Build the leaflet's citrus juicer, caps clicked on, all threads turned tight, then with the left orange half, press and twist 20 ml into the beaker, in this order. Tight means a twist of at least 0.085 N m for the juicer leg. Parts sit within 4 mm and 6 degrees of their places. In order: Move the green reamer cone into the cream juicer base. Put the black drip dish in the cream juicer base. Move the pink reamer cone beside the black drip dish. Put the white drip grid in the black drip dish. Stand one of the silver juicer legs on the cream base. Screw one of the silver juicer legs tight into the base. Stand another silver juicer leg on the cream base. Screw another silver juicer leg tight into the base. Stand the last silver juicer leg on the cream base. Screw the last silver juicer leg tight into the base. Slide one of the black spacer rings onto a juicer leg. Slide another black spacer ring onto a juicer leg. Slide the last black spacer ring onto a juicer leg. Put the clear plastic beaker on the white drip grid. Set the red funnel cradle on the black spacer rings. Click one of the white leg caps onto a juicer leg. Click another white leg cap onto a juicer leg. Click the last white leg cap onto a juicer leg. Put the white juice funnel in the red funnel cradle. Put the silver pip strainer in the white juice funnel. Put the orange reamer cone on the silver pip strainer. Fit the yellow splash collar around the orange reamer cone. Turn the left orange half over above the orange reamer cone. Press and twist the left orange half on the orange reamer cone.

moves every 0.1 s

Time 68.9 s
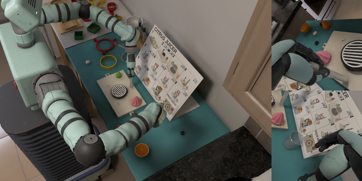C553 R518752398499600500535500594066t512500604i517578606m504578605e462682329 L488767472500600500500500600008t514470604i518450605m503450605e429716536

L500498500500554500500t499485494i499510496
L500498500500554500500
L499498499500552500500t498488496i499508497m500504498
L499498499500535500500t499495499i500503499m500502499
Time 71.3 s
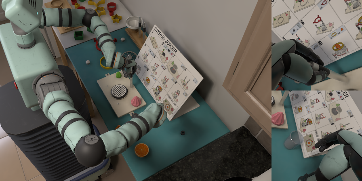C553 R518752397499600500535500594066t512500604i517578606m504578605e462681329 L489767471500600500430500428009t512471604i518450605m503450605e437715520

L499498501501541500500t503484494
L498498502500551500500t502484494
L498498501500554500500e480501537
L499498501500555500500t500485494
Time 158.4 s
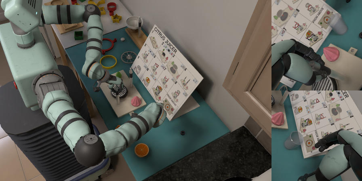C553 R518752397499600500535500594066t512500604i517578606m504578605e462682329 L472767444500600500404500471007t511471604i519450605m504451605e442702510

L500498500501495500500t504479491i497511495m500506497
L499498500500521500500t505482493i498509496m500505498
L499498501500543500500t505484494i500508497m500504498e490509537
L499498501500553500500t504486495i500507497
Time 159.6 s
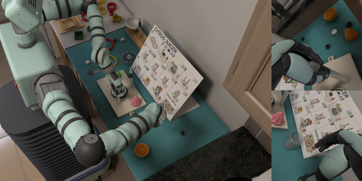C553 R518752398499600500535500594066t512500604i517578606m504578605e462681329 L471767444499600500418499557013t514473604i518446605m503449605e436701528

L500498500500458499500t499500500i500503500m501499500
L500498500500457499500t499494499i499503500m501502500
L499498500500457499500t501482494i499511497m501506498
L499498500501458499500t503472488i499516493m500509496e512493462
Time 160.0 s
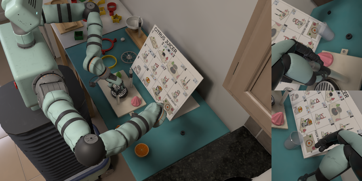C553 R518752398499600500535500594066t512500604i517578606m504578605e462681329 L471767444499600499400499497009t512471604i518449605m504450605e439704518

L500498500501461499500t504472486i499518492m500509496
L500498500501475499500t504473487i499516493
L500498501501494499500t505475488
L500498501500521500500t505476489i498514494
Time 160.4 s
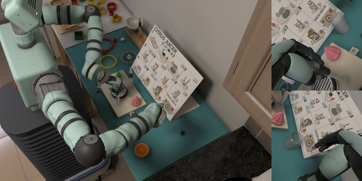C553 R518752397499600500535500594066t512500604i517578606m504578605e462681329 L471767443500600500403500475007t512470604i519450604m503451604e442701508

L500498501500543500500t504479491i498512495m501507497
L499498501500553499500t504481492i498511496m501506498e486508543
L499498501500555499500t503482493i499510497m500505498
L499499500500555500500t502484494
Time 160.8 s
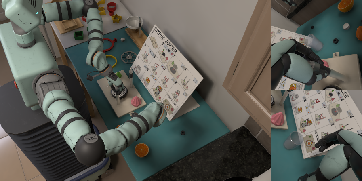C553 R518752398499600500535500594066t512500604i517578606m504578605e462681329 L471767444500600501414499551008t514470604i517448605m503451605e437704524

L498499500499552500500t501488496i500508497m500503498
L499498500498533499500t500496499i500503499m501501500
L499498500499510500500t500501500i500499500m501499500
L498498500500486501500i500498500m500498500
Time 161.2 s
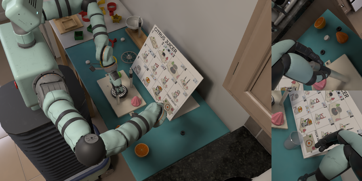C553 R518752398499600500535500594066t512500604i517578606m504578605e462681329 L471767444500600500437499577011t513472604i518447605m504450605e435700529

L499499500500468500500t500501500i500498500m500498500
L499498500500459499500t500502500i500498500m500498500
L499498500500457499500t500501500i500502500
L500498499500457499500i500504500
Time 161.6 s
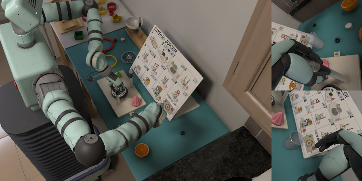C553 R518752398499600500535500594066t512500604i517578606m504578605e462681329 L471767444499600500404499528014t513474604i518447605m503448605e437704524

L500498499500458499500e512498467
L500498500500458499500t500495499i500502499m500501500
L499498501501461499500t502483494i499509496m500505498
L499498501501476499500t503473488i499515493m500509496
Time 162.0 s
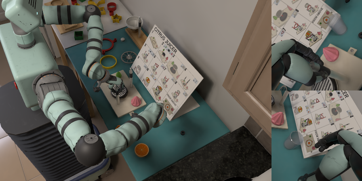C553 R518752397499600500535500594066t512500604i517578606m504578605e462681329 L472767443500600500404500472009t512471604i517449604m503450604e442702510

L499498501501491499500t504471486i499517492m500509496
Li499518492
hold
Lm501507497
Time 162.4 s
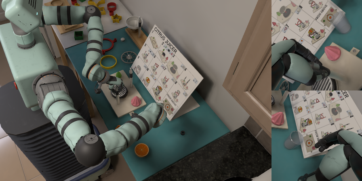C553 R518752397499600500535500594066t512500604i517578606m504578605e462681329 L472767443500600500405500468008t514470604i514449604m503451604e442702508

Lt502474488i503518493m501505498
L499498502500504500500t501476489i503515494
L499498501500523500500t500478490m501504498
L499498501500543500500t500480492i499513495e490510537
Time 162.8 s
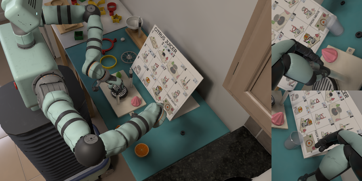C553 R518752397499600500535500594066t512500604i517578606m504578605e462681329 L471767443499600500400499491008t513470604i517450604m503450604e441703512

L499498502499553500500t500482493i499512496m501504499
L499498501499555500500t500483493i499511496
L498499501500556499500t500484494m500504499e489492528
L499499501499552499500t500488496i500508497m500503499
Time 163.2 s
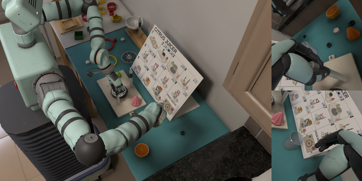C553 R518752398499600500535500594066t512500604i517578606m504578605e462681329 L471767444500600501426499567008t513470604i517449605m503450605e436703527

L500498500498533499500t500496499i500503499m500501499
L500498500499510500500t500501500i500499500m500499500
L499499501500486500500i500498500m500498500
L499499500500468500500t500501499i500498500m500497500
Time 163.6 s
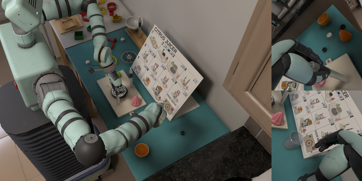C553 R518752398499600500535500594066t512500604i517578606m504578605e462681329 L471767444500600501427499569012t513472604i517447605m503449605e435701529

L499498500499460500500t500502500i500498500m500497500
L499498500500458499500m500502501
L499498499500458499500t500495499i500503499m500502500
L499498499500458499500t501482494i500511497m500505498
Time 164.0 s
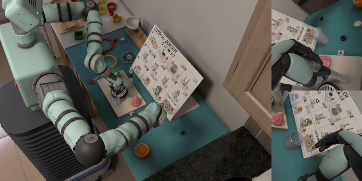C553 R518752398499600500535500594066t512500604i517578606m504578605e462681329 L472767444500600499401500513012t513473604i517448604m503449605e438705521

L499498500501458500500t503472488i499518494m501508496
L500498500501462499500t505472486i499517493m501508496
L500498500501476499500t505472486i499518492
L500498500501495500500m500507497
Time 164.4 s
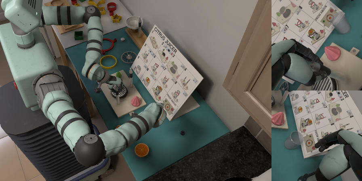C553 R518752397499600500535500594066t512500604i517578606m504578605e462681329 L472767443500600500405500469008t511470604i516449604m504451604e442703509

L500498501500521500500t505473487e496504517
L499498501500544500500t505474488i501516494m500506498
L498499501500554500500t505476489i502515494m501505498
L499499501500555500500t504478491i502513495m501504498e486500537
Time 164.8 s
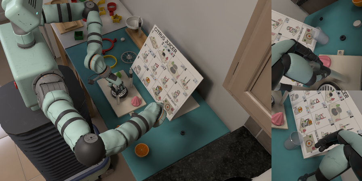C553 R518752398499600500535500594066t512500604i517578606m504578605e462681329 L471767444499600500405499531008t513470604i517449605m503451604e438706521

L498499501500556500500t503481492i501512495m501503498
L498499500500553500500t501486495i500509497m500502499
L499498499499534499500t500496499i499504499m500501500
L499498499498510499500t500501500i499500500m500501500
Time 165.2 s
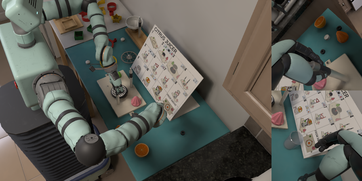C553 R518752398499600500535500594066t512500604i517578606m504578605e462681329 L472767444500600501439500579010t513472604i517448605m504451604e435700529

L498499500499486500500t500501500i499499500m500499500
L498499500500468500500t500501500i500498500m500498500
L499498499500460500500t501502500i500498500m500497500
L499498499499458499500t501496499i501502499m500501500
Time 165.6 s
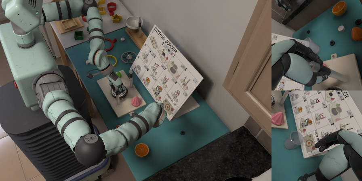C553 R518752398499600500535500594066t512500604i517578606m504578605e462681329 L471767444499600500410499543014t513474604i517446605m503448604e436704526

L499498500500458499500t502483495i500510497m500505499
L500498500500458499500t503473489i500517494m500509497e512497467
L500498500501458499500t504471486i499518493m500509496
L500498500501461499500m501509496
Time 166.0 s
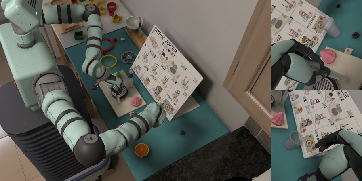C553 R517752397499600500535500594066t512500604i517578606m504578605e462681329 L471767443500600499402500482008t512470604i517449604m503451604e441704514

L500498500501476499500
L500498501501495500500t504475488i500516494m501507497
L500498501500521500500t504477490i500514495
L500498501500543500500t504479491i500512495m500506497
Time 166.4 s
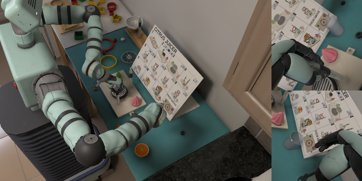C553 R518752397499600500535500594066t512500604i517578606m504578605e462681329 L471767443500600500400500491008t512470604i518450605m503451605e441704512

L499499501500553500500t504482493i499510497m500505498e486507542
L499499501500555500500t503484494i499508497m501504498
L499499501500556500500t502486495m501503499
L499499500499552500500t501490497i499506498m500502499
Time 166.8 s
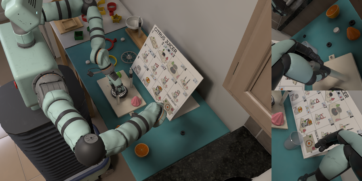C553 R518752398499600500535500594066t512500604i517578606m504578605e462682329 L471767444499600501426498567008t513470604i518448605m504451605e436704527

L499498500498533499500t500496499i500503499m500501499
L499498500499511499500t500500499i501500500m499500500
L498499500500487500500t500500499i501499500m500498500
L498499500500468500500t500501500i500498500m500498500
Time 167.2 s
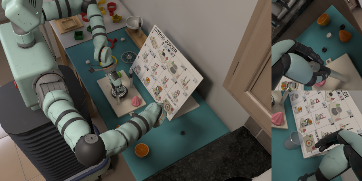C553 R518752398499600500535500594066t512500604i517578606m504578605e462681329 L471767444500600501428499569012t513472604i519447605m503449604e435702529

L499498500499459499500t500502500i500497500m500497500
L500498499499458499500t500497499i499502499m501501500
L500498499500458500500t502485495i499511497m501505499e511502473
L499498500501458500500t503474489i498518494m501509497
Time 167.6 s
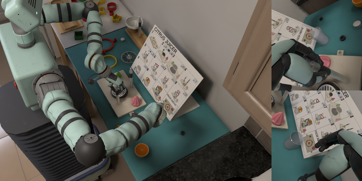C553 R518752398499600500535500594066t512500604i517578606m504578605e462681329 L471767444499600499401499513009t512471603i518449604m504450604e438706521

L500498500501458499500t504472487i499518493m500509496
L500498500501461499500
L500498500501475499500t505472486
L500498501501494499500t506474488i497514494
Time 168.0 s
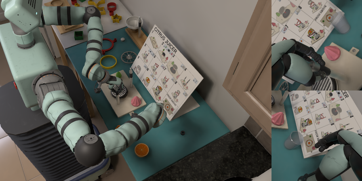C553 R518752397499600500535500594066t512500604i517578606m504578605e462681329 L471767443500600500405500469006t510470603i521452604m503451604e442704509

L500498501500520500500t507477490i496511495m501506497e496504517
L500498501500542500500t507480492i496509496m501505498
L499498501500551499500t506483493i497508496m501504498
L499499501500553499500t505484494i498508497m501503499
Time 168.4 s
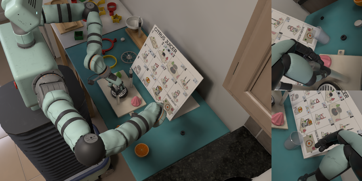C553 R518752398499600500535500594066t512500604i517578606m504578605e462681329 L471767444500600500404500529008t513470604i518449605m503451604e438707521

L499499500500554500500t503485495e489491529
L499499500500550500500t502484494i499511496m500503499
L499498499499531499500t502483493i499512495
hold
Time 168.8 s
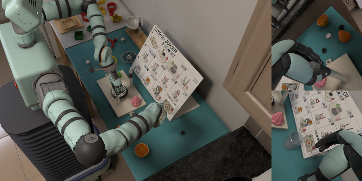C553 R518752398499600500535500594066t512500604i517578606m504578605e462681329 L472767444501600501435500576008t514470604i518449604m503452604e435702529

L499498500499502500500
Lt501482493
Lm501503498
Lt501486495i499509497m501502499
